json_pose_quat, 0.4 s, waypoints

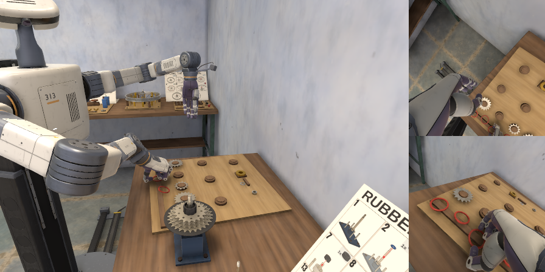R 381 125 14, -13 16 -98, 76 65 0, 23, tips 17 20 106, 17 73 107, 6 44 72, -10 40 64, -21 39 57. L 470 363 239, 12 -67 -74, 13 -73 68, 31, tips 24 -57 117, 21 -103 125, 4 -103 125, -12 -104 122, -28 -102 103. Base. Camera 734 -654 526, -19 91 -36, 98 21 0
{"right": {"position": [0.381, 0.125, 0.014], "rotation": [0.095, -0.418, -0.902, -0.044], "gripper": 0.023, "thumb": [0.017, 0.020, 0.106], "index": [0.017, 0.073, 0.107], "middle": [0.006, 0.044, 0.072], "ring": [-0.010, 0.040, 0.064], "little": [-0.021, 0.039, 0.057]}, "left": {"position": [0.470, 0.363, 0.239], "rotation": [0.362, 0.928, 0.080, 0.031], "gripper": 0.031, "thumb": [0.024, -0.057, 0.117], "index": [0.021, -0.103, 0.125], "middle": [0.004, -0.103, 0.125], "ring": [-0.012, -0.104, 0.122], "little": [-0.028, -0.102, 0.103]}, "base": [0.000, 0.000, 0.000]}

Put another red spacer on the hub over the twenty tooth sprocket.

{"right": {"position": [0.381, 0.125, 0.023], "gripper": 0.008, "thumb": [0.017, 0.023, 0.105], "index": [0.017, 0.069, 0.107], "middle": [0.006, 0.044, 0.067], "ring": [-0.010, 0.040, 0.061], "little": [-0.021, 0.041, 0.054]}, "left": {"middle": [0.004, -0.104, 0.126], "ring": [-0.013, -0.104, 0.122], "little": [-0.028, -0.102, 0.104]}}
